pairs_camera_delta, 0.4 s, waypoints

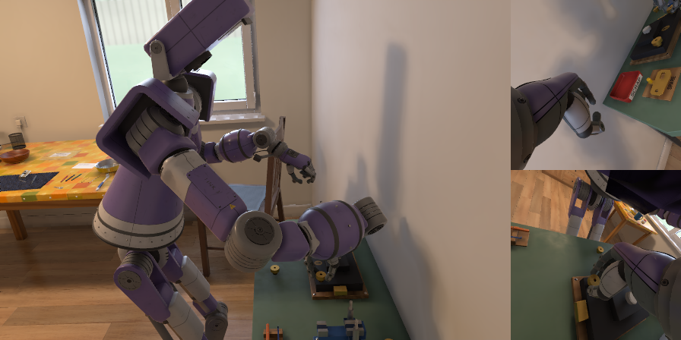R 172 270 960, 6 92 38, -80 -18 57, 22, tips 15 29 124, 23 66 125, 6 66 124, -10 43 56. L 181 49 1320, 39 83 39, -76 5 65, 9, tips 17 -30 106, 18 -64 107, 6 -44 74, -10 -40 66. Base. Camera 686, -6 -92 -38

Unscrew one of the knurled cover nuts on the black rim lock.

R: position x=-2 y=-1 z=-1 rotation rx=+2.9 ry=+44.8 rz=+18.7 grip=+6 thumb thumb_x=+0 thumb_y=-3 thumb_z=+0 index index_x=+0 index_y=+4 index_z=+0 middle middle_x=+0 middle_y=+3 middle_z=+0 ring ring_x=+0 ring_y=+0 ring_z=+2 | L: position x=+0 y=+0 z=+0 grip=+1 thumb thumb_x=+0 thumb_y=+0 thumb_z=+0 index index_x=+0 index_y=+0 index_z=+0 middle middle_x=+0 middle_y=+0 middle_z=+0 ring ring_x=+0 ring_y=+0 ring_z=-1 | base forward=-1 left=+0 turn_left=+0.0
